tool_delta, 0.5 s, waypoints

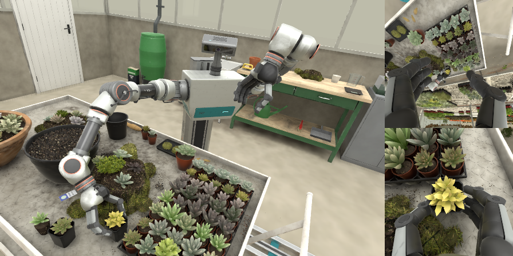R -199 653 459, 62 70 -35, -50 0 -87, 54, tips 0 -38 146, 23 36 147, 0 33 147, -23 31 147. L 230 274 697, -33 93 -18, 47 0 -88, 71, tips 0 45 145, 23 -44 147, 0 -44 147, -23 -44 147. Base. Camera 703, 5 49 87, 100 -10 0

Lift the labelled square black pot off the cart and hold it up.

R500499500500500500482t500514497i500491499m500493499r500495499 L500499499500500500501t500500500i500499500m500499500r500499500 B500500500
